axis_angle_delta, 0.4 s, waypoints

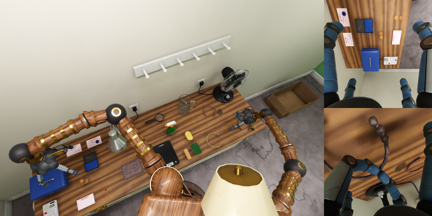R 881 -171 960, 15 40 -91, 31 85 42, 2, tips 0 -10 162, 127 0 171, 0 11 162, -127 0 171. L -33 849 1378, 0 0 -100, 0 -100 0, 195, tips 0 110 179, 110 0 179, 0 -110 179, -110 0 179. Camera 23 233 2357, 44 18 -88, 36 -93 -1

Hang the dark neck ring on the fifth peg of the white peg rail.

right position: -2.2 -1.3 3.9; rotation: 0.85 -0.38 -0.36 22.1; gripper: 0.0; thumb: 0.0 0.6 -0.5; index: -0.9 0.0 0.4; middle: -0.1 -1.1 -0.7; ring: 0.9 0.0 0.4
left position: 0.0 0.0 -0.1; rotation: 0.96 -0.06 -0.28 0.1
